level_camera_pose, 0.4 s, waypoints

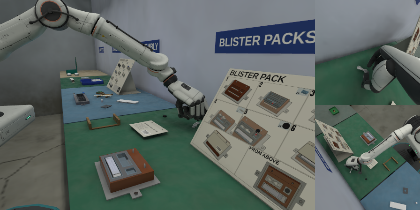R 158 294 817, 12 98 14, 86 -4 -50, 13, tips 24 42 155, 25 91 156, 9 62 105, -14 57 94, -30 55 85. Camera 321, 0 26 97, 100 0 0
R539574454512598514586496450013t500500500i500500500m500500500r500500500l500500500

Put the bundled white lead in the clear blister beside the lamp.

R542580453512598513586496449013t500501500i500500501l500501499
